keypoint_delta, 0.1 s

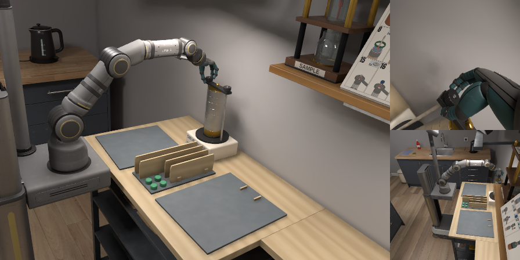R 100 497 1537, 21 97 15, 72 -25 65, 37, tips 11 13 104, 20 63 106, 5 62 105. Base. Camera 1663, 4 44 90, 100 -8 0

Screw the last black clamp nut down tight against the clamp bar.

R501497498527497488477500520t502501500i500501500m501502500 B500500500
